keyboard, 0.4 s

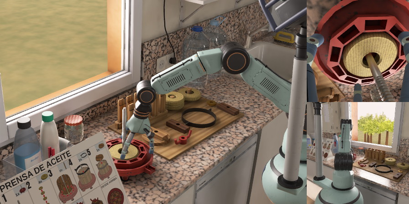R -42 973 1512, -17 99 -1, -98 -17 -5, 142, tips 0 -74 149, 72 42 146, -72 42 146. Base. Camera 1060, 2 45 89, 100 -4 0

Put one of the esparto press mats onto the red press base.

> d11 r33 w12 thumb 0 8 4 index 2 1 -2 middle -2 1 -2
